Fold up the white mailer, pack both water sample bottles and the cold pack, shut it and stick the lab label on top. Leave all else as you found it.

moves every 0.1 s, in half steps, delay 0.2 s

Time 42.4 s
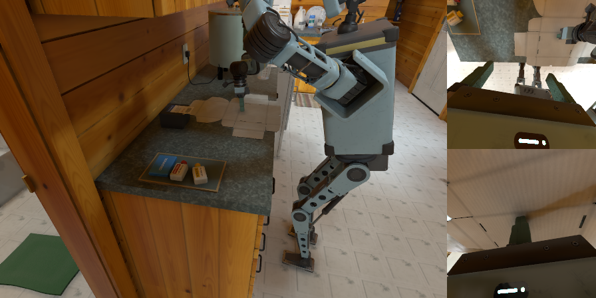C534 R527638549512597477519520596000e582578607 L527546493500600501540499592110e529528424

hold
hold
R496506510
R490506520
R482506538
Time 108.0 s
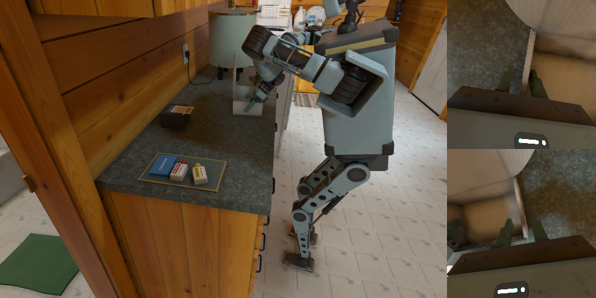C534 R545616596446584504508500600036e633559642 L530632538438578494509514599033e532543488

L500530498
L500534498
L498532498
hold
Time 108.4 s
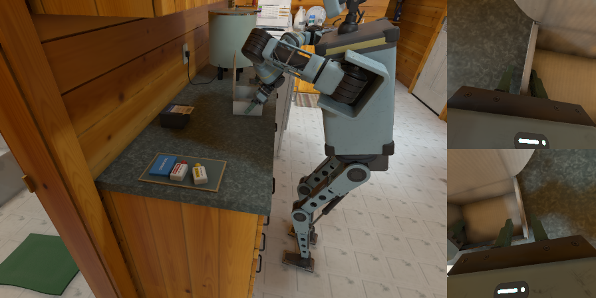C534 R545616595446584504508500600036e633559642 L530635538439579495508513599033e532545488

L496530496
hold
hold
L494532496
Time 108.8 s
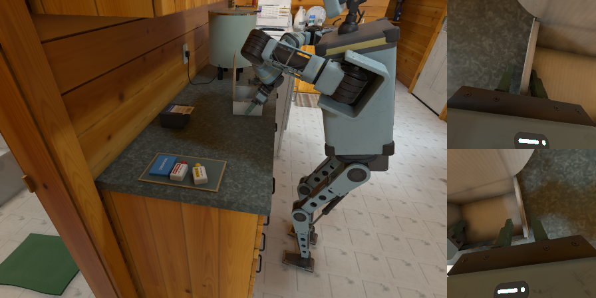C534 R546616595446584504508500600036e633559642 L530636538442581495509512599033e531546487

L494536496
L494538496
hold
hold
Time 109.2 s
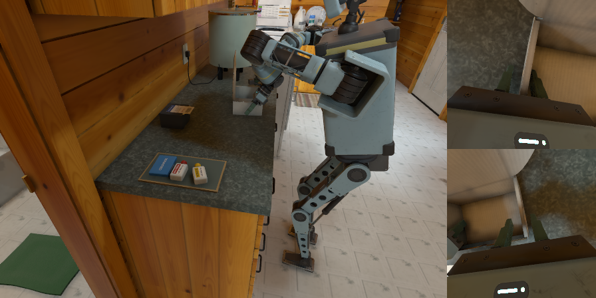C534 R546616595446584504508500600036e633559642 L531636539443582496509511599033e531546487

L494520498498498514500
L496504500504498510503e508494510
L500488504512498504500
L506476508518498498500
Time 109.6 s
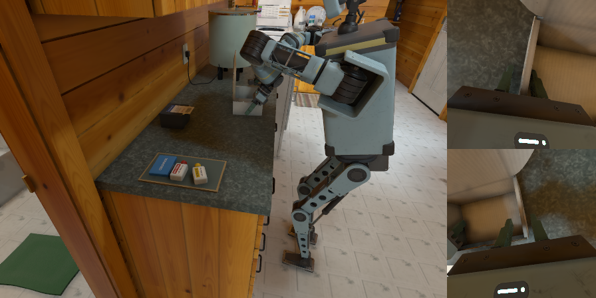C534 R545616596446584504508500600036e633559642 L531636539444583496509510599035e530546486

L506478506514500498500
L502490502506500500500
hold
hold
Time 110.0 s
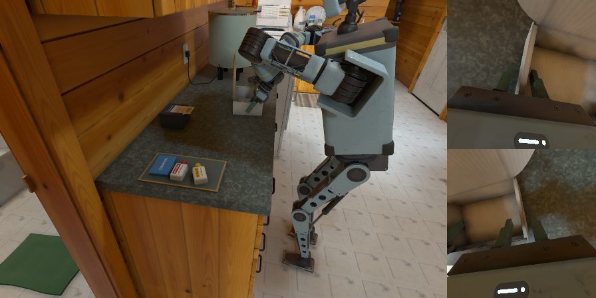C534 R545615596446584504508500600036e633559642 L532632540446584505508500600036e529544482

hold
hold
R540490530500500480496 L528458496
R580476560498500458492 L554416490500502500503e518438492
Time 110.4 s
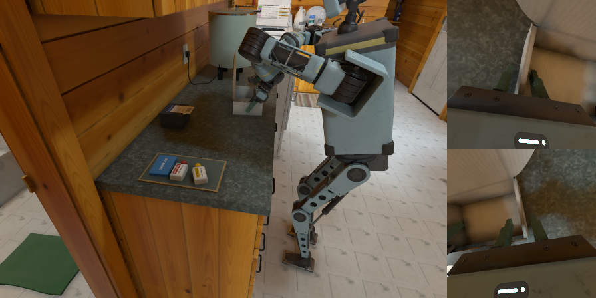C534 R545615596446584504508500600036e633559642 L532632540446584505508500600036e529543482

R600464572494502448500 L552406464496512496500
R604466570494502446496e550476502 L530426432492522492504
R600466568494500446500 L492454406492530490500
R592466564496500450500 L466478392492534490503
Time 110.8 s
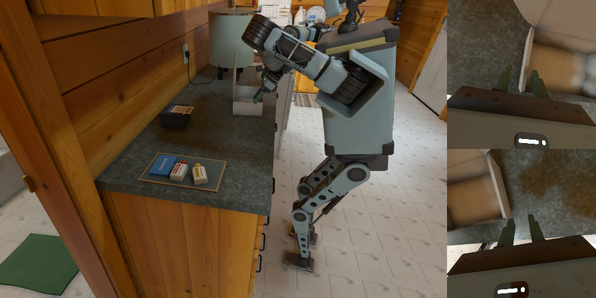C534 R561610608472596502509500600024e642556644 L541616535447585506514502599042e531533478

R560480540496500468500 L452496386492532490500e476500336
R524492516498500486500 L446500388492530490500e492508328
L444504390492530490500e508518324
L444504390492530490505
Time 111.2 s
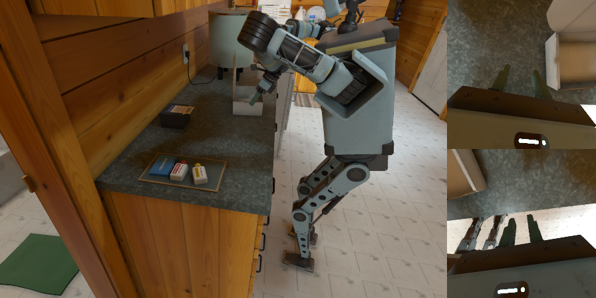C534 R576605618499600499509501600024e649554644 L533612512455588513537505593046e526528448

L444502392492530492500
L444506392490530492503
L444504392492530492500e564576360
R500500500 L442504392492530492503e568596372
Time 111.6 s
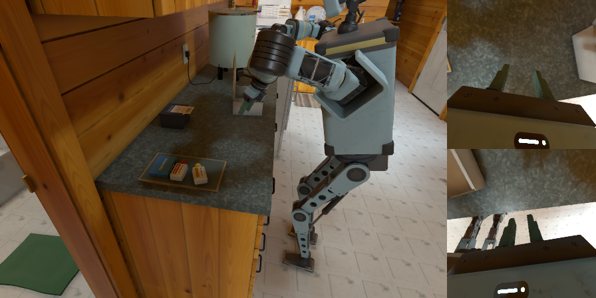C534 R577605618500600499509501600024e649553644 L522612488465592517557506582053e531535411

L442504390492530492500e568596398
L442502388490530492503
L442504390490532492500
L442502392492532492503
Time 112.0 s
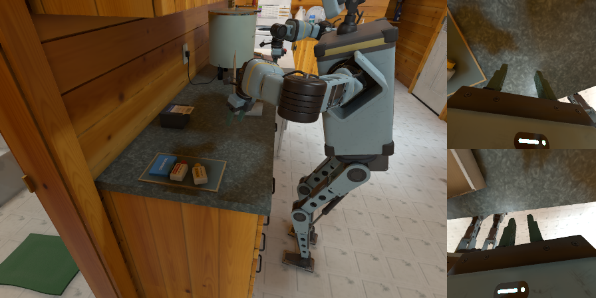C534 R577605618500600500509500600024e649554644 L509613465475595519574506567059e546553384

L442504390492532492500
L442502390492530492503
L440504390490530492500
L440504392490532492500
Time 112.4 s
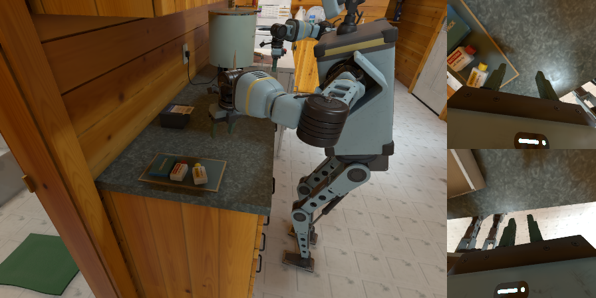C534 R577605618500600500509500600024e649554644 L497613441485597519588504548065e557563374

L444512396492532492500e490488508
L448524404492528494500e484486510
L466544438494518496500
L486558474496508498503
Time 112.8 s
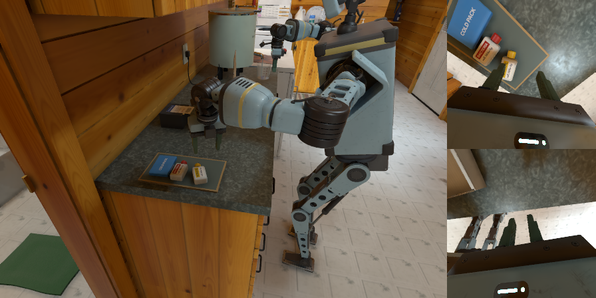C534 R577605618500600500509500600024e649554644 L485615418495599516596500527066e557563374

L496540496
hold
hold
hold
